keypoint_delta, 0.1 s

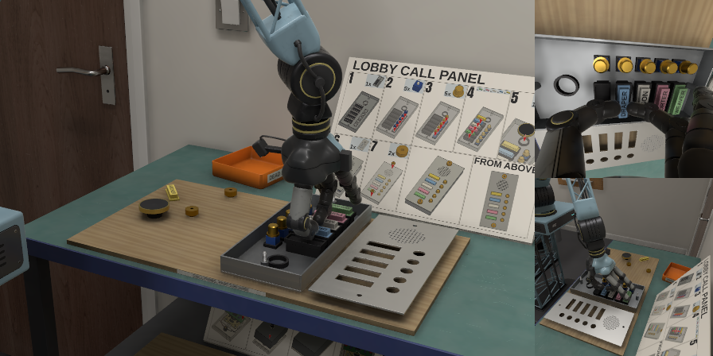R 85 509 1124, 7 99 14, 45 -16 88, 8, tips 0 -17 158, 30 115 165, 0 14 161, -30 111 168. Camera 557, 0 35 94, 100 -1 0

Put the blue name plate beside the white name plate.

R500502500503499507497501493t500502500i500501499m500499500r500501500
